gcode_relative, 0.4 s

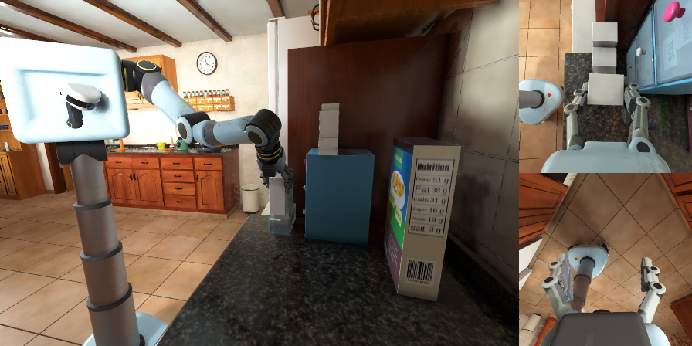R 516 -241 1029, 0 0 -100, 0 -100 0, 104. L 509 514 1065, -41 48 -78, 76 65 0, 47. Camera 1076 108 1257, -84 50 -21, 52 86 -3

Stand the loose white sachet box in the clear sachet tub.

T2 G91 G1 X-7.4 Y9.9 Z-2.2 A0.3 B0.3 C0.7 S37.6
